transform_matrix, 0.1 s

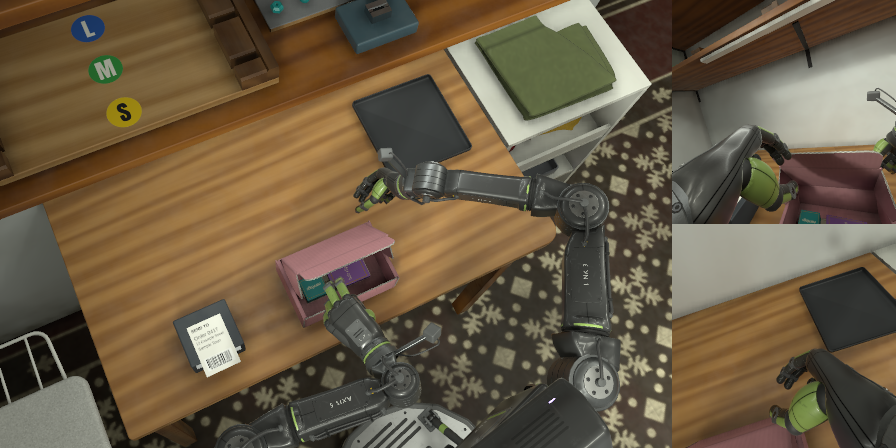R 611 -232 108, 16 69 -71, 58 -64 -49, 30, tips 15 24 124, 24 70 125, 7 69 125, -10 41 66, -22 39 59. L 451 -29 250, 60 -36 -72, -80 -25 -54, 30, tips 15 -25 124, 24 -69 126, 7 -69 125, -10 -40 66, -21 -39 59. Base. Camera 241 292 1526, 24 -29 -93, -66 -75 6
right matrix: 0.796 0.584 0.157 0.611 0.338 -0.645 0.686 -0.232 0.502 -0.493 -0.711 0.108; gripper: 0.030; thumb: 0.015 0.024 0.124; index: 0.024 0.070 0.125; middle: 0.007 0.069 0.125; ring: -0.010 0.041 0.066; little: -0.022 0.039 0.059
left matrix: -0.014 -0.803 0.595 0.451 -0.900 -0.249 -0.358 -0.029 0.435 -0.541 -0.719 0.250; gripper: 0.030; thumb: 0.015 -0.025 0.124; index: 0.024 -0.069 0.126; middle: 0.007 -0.069 0.125; ring: -0.010 -0.040 0.066; little: -0.021 -0.039 0.059
base: 0.000 0.000 0.000

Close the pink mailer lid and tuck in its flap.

right matrix: 0.798 0.595 -0.090 0.621 0.453 -0.494 0.742 -0.199 0.397 -0.633 -0.664 0.119; gripper: 0.032; thumb: 0.015 0.023 0.124; index: 0.023 0.070 0.125; middle: 0.007 0.071 0.125; little: -0.021 0.039 0.059
left matrix: -0.124 -0.793 0.597 0.456 -0.960 -0.057 -0.275 -0.041 0.252 -0.607 -0.754 0.264; gripper: 0.033; thumb: 0.015 -0.023 0.124; index: 0.024 -0.071 0.126; middle: 0.007 -0.071 0.125; ring: -0.010 -0.040 0.065
